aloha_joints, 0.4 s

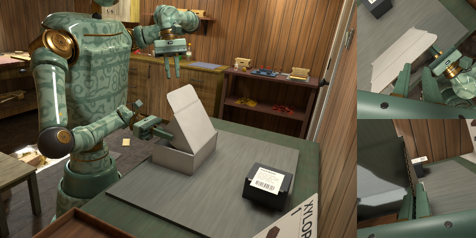R joints 41 37 -83 126 -9 -116 128, 463 -154 132, 98 -16 -9, -16 -99 -2, 2. L joints 116 16 -86 110 117 -90 61, 421 -56 321, 30 -32 -90, -87 -47 -13, 20. Torso joints 324. Base. Camera 744 -919 519, -30 88 -37, 94 34 7
[2.032, 0.276, -1.496, 1.923, 2.038, -1.570, 1.064, 0.19, 0.712, 0.647, -1.456, 2.200, -0.158, -2.026, 2.233, 0.02, 0.324, 0.000, 0.000, 0.000]

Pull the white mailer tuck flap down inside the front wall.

[1.892, 0.205, -1.404, 1.569, 2.189, -1.658, 0.508, 0.55, 0.710, 0.642, -1.453, 2.196, -0.156, -2.033, 2.231, 0.04, 0.324, 0.000, 0.000, 0.000]
